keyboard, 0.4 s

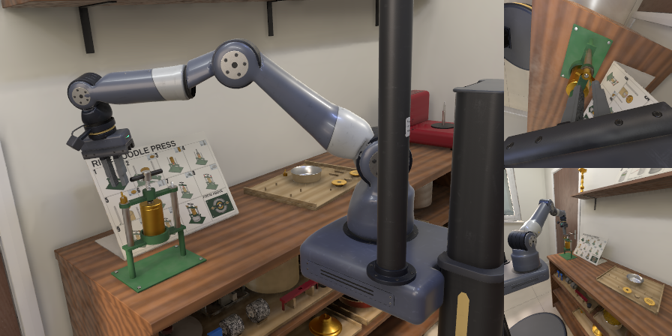R -341 333 1063, 12 98 14, -98 10 16, 15. Base. Camera 597, -2 29 96, 100 7 0

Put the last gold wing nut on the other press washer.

> d15 r21 w88 i3 q1 j4
